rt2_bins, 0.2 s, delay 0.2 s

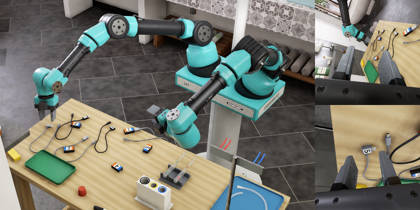R 793 -473 53, 17 11 -98, -49 87 1, 41. L 686 66 276, -24 -95 -18, -26 24 -93, 45. Camera 1722 921 1362, -61 -50 -61, -63 77 0

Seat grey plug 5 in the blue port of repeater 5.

0 134 131 126 128 128 128 192 128 128 128 128 128 128 134
